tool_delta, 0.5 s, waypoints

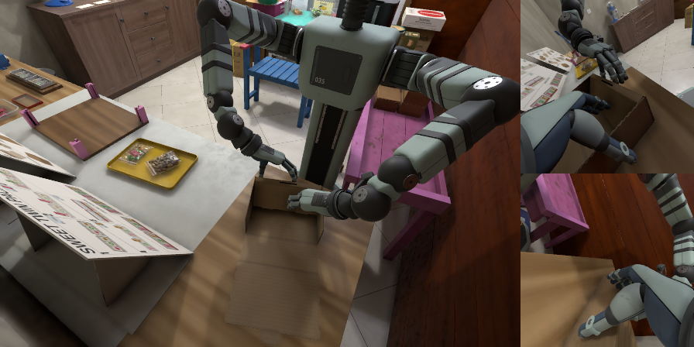R 64 527 481, 18 94 -28, 98 -20 -4, 81, tips 12 -9 104, 17 88 104, 3 89 106, -11 89 102. L 150 530 386, 7 94 32, 93 6 -37, 81, tips 13 9 104, 17 -79 107, 3 -89 106, -10 -89 102. Base. Camera 1380, 2 73 69, 100 -3 0

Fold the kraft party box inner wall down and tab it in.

R496525506504500493500t500500500i500499501m500500500r500501500 L500500500500500500500t500500501i501496499m500501500r500500500 B500500500
